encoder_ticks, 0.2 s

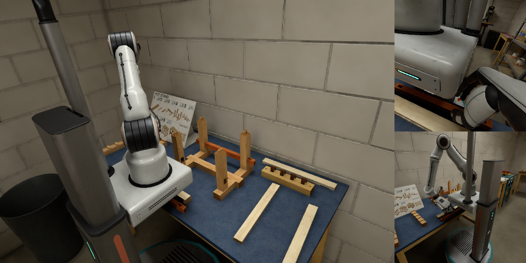R joints -58 34 130 -139 -67 64, 131 197 74, 1 -41 -91, -100 -2 0, 34, tips 21 38 177, 34 94 178, 9 94 178, -14 57 94, -30 55 84. Torso joints 588. Base. Camera -316 -684 804, 61 64 -47, 68 -72 -10
1388,2440,3526,467,1281,2772,34,21,38,177,34,94,178,9,94,178,-14,57,94,-30,55,84,588,0,0,2048

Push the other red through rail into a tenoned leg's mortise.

1389,2444,3527,467,1291,2763,34,21,38,177,34,94,178,9,94,178,-14,57,94,-30,55,84,588,0,0,2048
